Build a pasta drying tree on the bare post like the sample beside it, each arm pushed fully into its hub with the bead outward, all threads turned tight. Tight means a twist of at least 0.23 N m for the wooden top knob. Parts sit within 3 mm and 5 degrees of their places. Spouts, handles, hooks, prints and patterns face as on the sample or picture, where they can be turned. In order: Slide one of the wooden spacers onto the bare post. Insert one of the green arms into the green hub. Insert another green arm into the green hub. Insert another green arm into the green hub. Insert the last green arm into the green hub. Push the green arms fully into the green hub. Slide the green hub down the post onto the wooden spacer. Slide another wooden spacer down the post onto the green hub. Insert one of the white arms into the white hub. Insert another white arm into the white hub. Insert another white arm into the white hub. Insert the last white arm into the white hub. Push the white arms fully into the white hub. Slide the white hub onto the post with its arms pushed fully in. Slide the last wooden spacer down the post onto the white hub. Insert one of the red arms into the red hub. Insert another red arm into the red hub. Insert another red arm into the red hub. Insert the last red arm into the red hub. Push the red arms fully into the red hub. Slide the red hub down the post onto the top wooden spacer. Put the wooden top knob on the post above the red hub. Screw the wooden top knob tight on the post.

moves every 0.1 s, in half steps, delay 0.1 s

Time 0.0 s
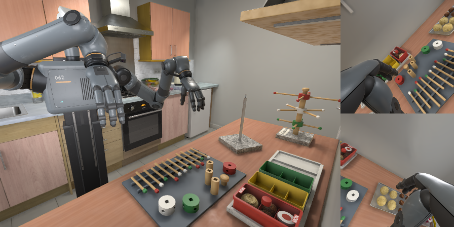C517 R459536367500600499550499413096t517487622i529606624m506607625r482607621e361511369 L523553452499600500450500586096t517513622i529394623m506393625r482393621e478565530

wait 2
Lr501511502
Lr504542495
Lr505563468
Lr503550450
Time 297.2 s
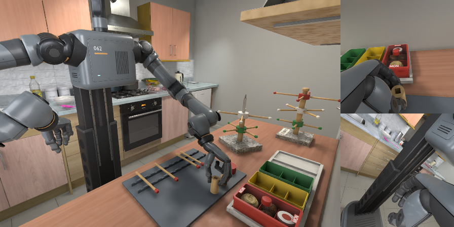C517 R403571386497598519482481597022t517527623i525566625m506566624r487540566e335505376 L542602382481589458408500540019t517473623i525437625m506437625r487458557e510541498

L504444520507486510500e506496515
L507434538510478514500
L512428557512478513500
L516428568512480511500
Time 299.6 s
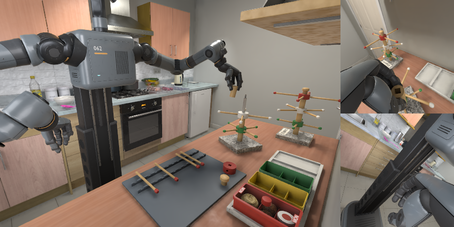C517 R403571386497598519482481597022t517527623i525566625m506566624r487540566e335505376 L586533476508592462407493464019t517472623i525437625m506437625r487458557e510511557

L556482557494474487500e490504509
L543488542494476487500
L528494523495480489500
L510498507495488491500
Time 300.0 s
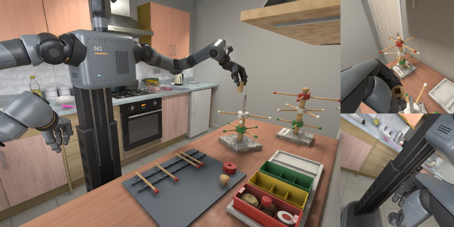C517 R403571386496598519482481597022t517527623i525566625m506566624r487540566e335505376 L596530485521589460413498450019t517472623i525437625m506437625r487458557e509511558

L500500500498494494500
hold
hold
hold
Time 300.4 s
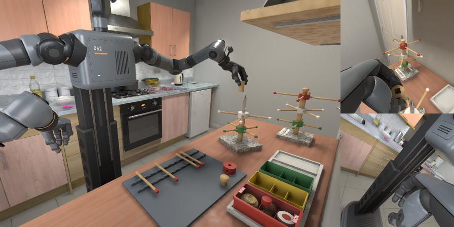C517 R403571386497598519482481597022t517527623i525566625m506566624r487540566e335505376 L596530485525588460415500447019t517472623i525437625m506437625r487458557e508512559

L503500497
L507500490502500499500
L511502482504502499500
L514504475504502499500
L515508473504502499500
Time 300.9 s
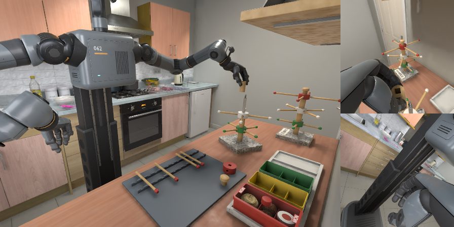C517 R403571386497598519482481597022t517527623i525566625m506566624r487540566e335505376 L598530483525589461415502447019t517472623i525437625m506437625r487458557e511511556

L516510477504502499500
L509514487
L503516495t506462483i498522491m500521489r500499499
L498518501e497514497
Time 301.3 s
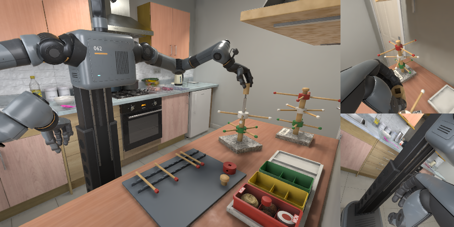C517 R403571386497598519482481597022t517527623i525566625m506566624r487540566e335505376 L601532479525589463414503448019t517472623i525437625m506437625r487458557e513511553

L498516501
L500512500
L502506499
hold
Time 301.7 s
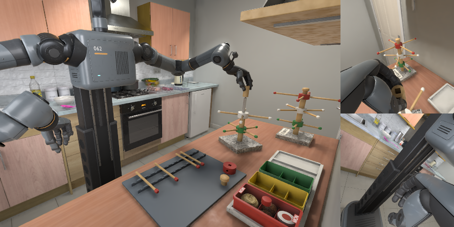C517 R403571386497598519482481597022t517527623i525566625m506566624r487540566e335505376 L601536479526589463414503448019t517473623i525437625m506437625r486457556e513513553

hold
L498500501
hold
hold
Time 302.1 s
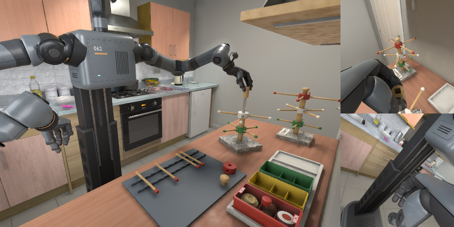C517 R403571386497598519482481597022t517527623i525566625m506566624r487540566e335505376 L601536479526589463414503448019t517473623i525437625m506437625r486457556e513513553

L500502500
L500506500
L500510500
L500510500
L501508502
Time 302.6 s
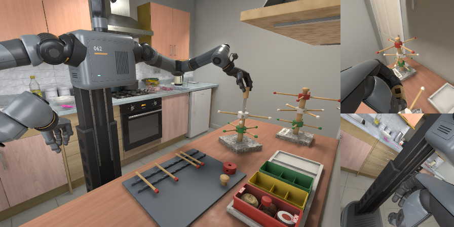C517 R403571386497598519482481597022t517527623i525566625m506566624r487540566e335505376 L601538479526589463414503448019t517473623i525437625m506437625r486457556e512514553

L501508502
L500508500
L500508500
hold
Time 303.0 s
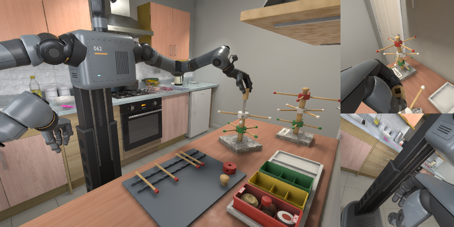C517 R403571386497598519482481597022t517527623i525566625m506566624r487540566e335505376 L601539479526589463414503448019t517473623i525437625m506437625r486457556e512514553

hold
hold
L500504500t505460482i498520492m500520490
L500512500
L500526500
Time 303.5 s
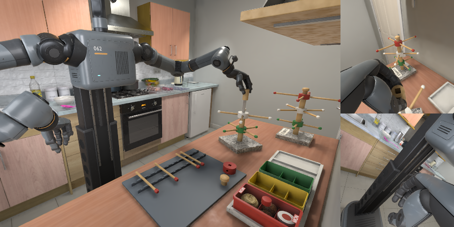C517 R403571386497598519482481597022t517527623i525566625m506566624r487540566e335505376 L601540479526589463414503448019t517473623i525437625m506437625r486457556e512514553

L500542500
L500556500
L500562500
L500556500
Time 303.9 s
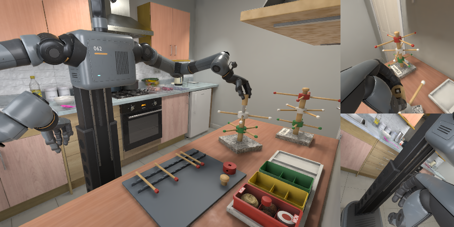C517 R403571386497598519482481597022t517527623i525566625m506566624r487540566e335505376 L601548479525589463414503448019t517472623i525437625m506437625r486457556e511517553

L500540500
L500524500
L500512500
hold
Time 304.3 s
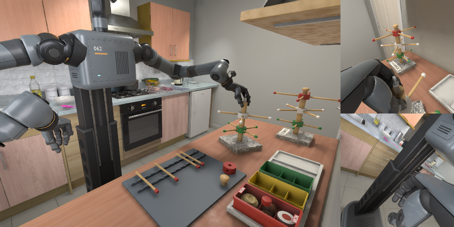C517 R403571386497598519482481597022t517527623i525566625m506566624r487540566e335505376 L601558479526589463414503448019t517472623i525437625m506437625r486457556e509519553

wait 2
Lt502479494i499511497m500511496
L500502500t500499500i500501500m500501500
Lt500501500i500499500m500499500
L500500500t500501500i500498500m500498500
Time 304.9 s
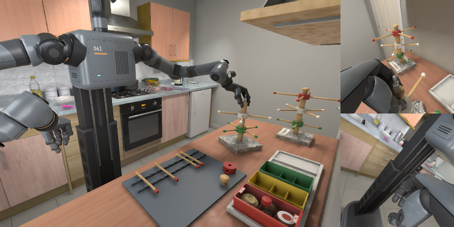C517 R403571386497598519482481597022t517527623i525566625m506566624r487540566e335505376 L601558479526589463414503448021t517474624i525436625m506437625r486457556e509519553

L499496502t500501500i500498500m500498500
L495488506t500502500i500498500m500498500
L493474510t500507499i501493499m500492499r500502504
L488462516t500510499i501488499m500487499r500503506
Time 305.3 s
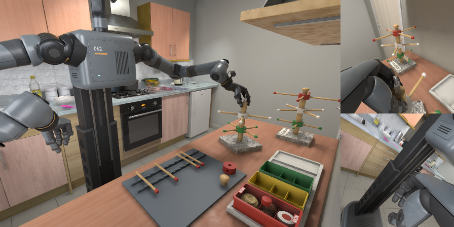C517 R404571386496598519482481597022t517527623i525566625m506566624r487540566e335505376 L600556479526589463414503448027t517477624i525433625m506433625r486457556e509518555

L481458522499500496500t500513500i502484500m500484500r500502507
L474458524498500492500t500515500i502483500m500483500r500501506
L452460514494502485500t500517500i502483500m500483500r500500504e458492541
L430460497491504477500t500514500i501487500m500486500e450502542
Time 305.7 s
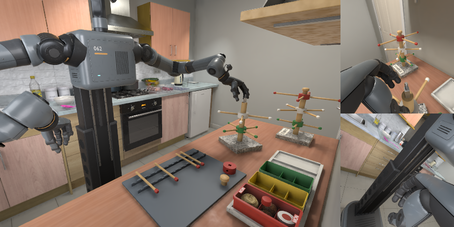C517 R403571386496598519482481597022t517527623i525566625m506566624r487540566e335505376 L597548484528588462415505448057t517490624i527416625m506416625r487460564e506514560

L420472467491506477500m500492500r500500501e464508525
L420486438495506483500r500500501e488516501
L431504418497506488500e511524480
L441518411499508490500
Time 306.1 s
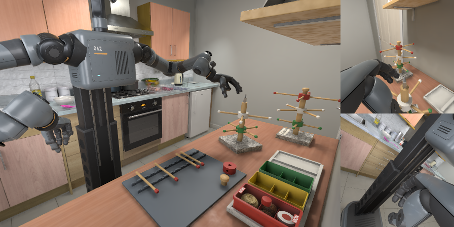C517 R403571386497598519482481597022t517527623i525566625m506566624r487540566e335505376 L579541475541580456414517451084t517504623i528403625m506403625r487460566e500517563

L453526416500508494500e542498465
L460530426499508498500e563450465
L468530440500506500500e569428465
L476530453502504499500e562434461
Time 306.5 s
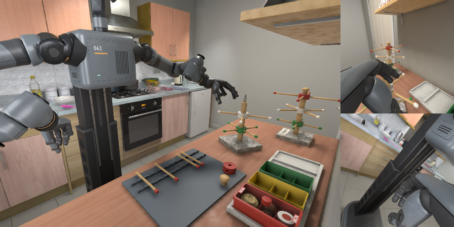C517 R403571386496598519482481597022t517527623i525566625m506566624r487540566e335505376 L570546459542578454413520456084t517504624i528403625m506403625r487460567e508514558

L483530457502504501500e554444455
L486532460502506501500e545454454
L487532462e541462453
L486534460501506504500e537468448
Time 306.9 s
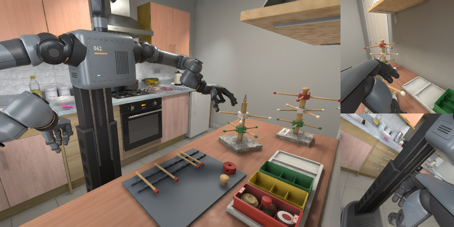C517 R403571386497598519482481597022t517527623i525566625m506566624r487540566e335505376 L566553449541578454412522458084t517504624i528403625m506403625r487460567e520502548

L487540456503506503500e539470439
L486550452503508503500e538472429
L490564443506510505500e534486417
L492578436507510508500e528506417
